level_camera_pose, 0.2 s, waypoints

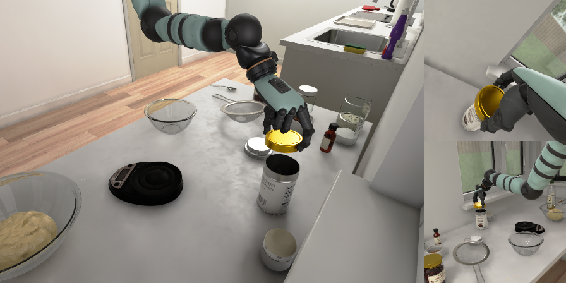R 177 312 494, 8 99 -8, 67 -12 -73, 77, tips 15 2 125, 25 93 126, 5 94 125, -12 43 56, -28 40 50. Base. Camera 495, 3 56 83, 100 -5 0
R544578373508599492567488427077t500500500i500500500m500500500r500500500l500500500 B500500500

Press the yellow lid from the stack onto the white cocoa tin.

R544578368510599489565486426062t504545492i498477500m500476497
